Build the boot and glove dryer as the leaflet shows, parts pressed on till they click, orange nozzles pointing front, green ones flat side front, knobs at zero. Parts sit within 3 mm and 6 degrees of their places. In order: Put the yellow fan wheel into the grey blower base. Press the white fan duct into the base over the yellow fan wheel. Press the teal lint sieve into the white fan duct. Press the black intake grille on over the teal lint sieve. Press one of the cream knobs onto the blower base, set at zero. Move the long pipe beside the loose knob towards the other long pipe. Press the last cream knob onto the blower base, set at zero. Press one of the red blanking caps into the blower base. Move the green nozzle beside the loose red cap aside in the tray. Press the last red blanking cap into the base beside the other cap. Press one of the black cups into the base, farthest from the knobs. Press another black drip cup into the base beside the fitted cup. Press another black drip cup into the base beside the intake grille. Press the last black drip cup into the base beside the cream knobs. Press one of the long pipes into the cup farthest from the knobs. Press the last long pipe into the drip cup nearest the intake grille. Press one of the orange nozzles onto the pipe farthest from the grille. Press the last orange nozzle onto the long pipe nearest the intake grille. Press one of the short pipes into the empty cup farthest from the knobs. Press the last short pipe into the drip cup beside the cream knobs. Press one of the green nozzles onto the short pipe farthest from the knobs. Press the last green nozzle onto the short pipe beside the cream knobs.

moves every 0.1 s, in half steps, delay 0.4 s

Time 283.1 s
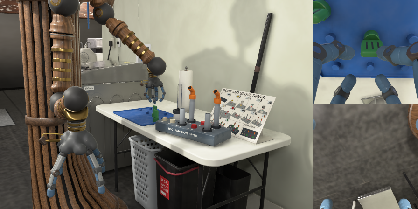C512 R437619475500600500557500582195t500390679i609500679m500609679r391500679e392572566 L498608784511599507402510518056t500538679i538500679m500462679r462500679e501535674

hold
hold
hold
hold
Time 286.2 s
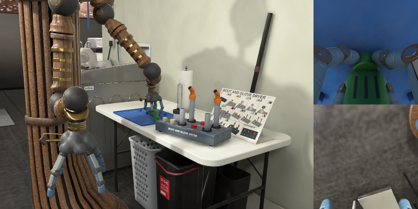C512 R437619474500600500557500582195t500390679i609500679m500609679r391500679e392572566 L497635786511599508402510519034t500527677i527500677m500474677r474500677e493543679

L498444498
L499426492e521478486
L492416471e523472466
L482420446500498500500e514472445
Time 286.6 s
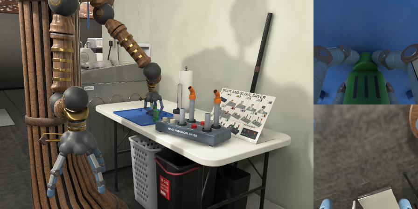C512 R437619474500600500557500582195t500390679i609500679m500609679r391500679e392572566 L497633786511599508402510519034t500527677i527500677m500474676r474500677e493543679

L478432424e506474424
L475448408498496500500e499472412
L476464398498496502500e492468403
L479476392498496502500e486462397
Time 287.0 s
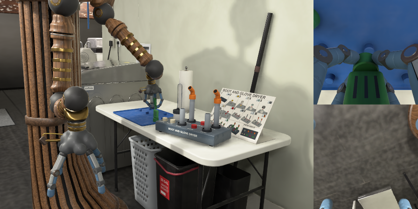C512 R437619475500600500557500582195t500390679i609500679m500609679r391500679e392572566 L496617781512599508402510519034t500527677i527500677m500474676r474500677e497539674

L483482390496496502500e482456396
L487484389496496502500e478448396
L491484389e474440394
L497484389498496502500e468432393
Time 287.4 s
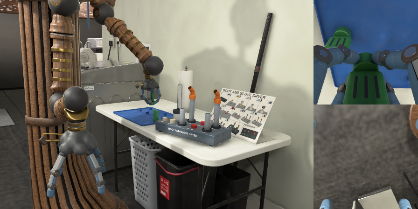C512 R437619474500600500557500582195t500390679i609500679m500609679r391500679e392572566 L491607761512599509402510516034t500527677i527500677m500474676r474500677e496533655

L505484390498496502500e464424397
L511484391498496502500e460418402
L517482393498496502500e457412408
L522480395498496502500e455406416
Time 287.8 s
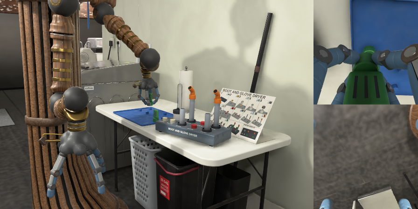C512 R437619474500600500557500582195t500390679i609500679m500609679r391500679e392572566 L489603736511599509401510513034t500527677i527500677m500474676r474500677e491522631

L530482396498496502500e454402426
L540482399498496502500e457402436
L548480404498496502500e462406449
L556478408500494500500i464499477m499533479e469404461
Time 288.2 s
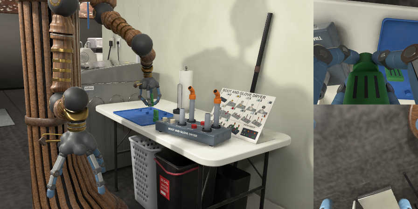C512 R437619474500600500557500582195t500390679i609500679m500609679r391500679e392572566 L492599712511599509401510510034t500527677i527500677m500474676r474500677e482504609

L561480413500494500500
L567480417
L574480424498496500500
L580482428e508436501
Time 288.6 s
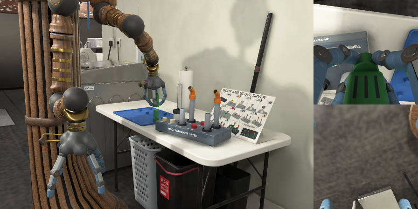C512 R437619474500600500557500582195t500390679i609500679m500609679r391500679e392572566 L501595690509599508401509506034t500527677i527500677m500474676r474500677e472483595

Re504500498 L586484433500496500500e514444505
L589486437500496500500e517462509
L591490441498496500500e519476510
L595492445498496500500e529490516
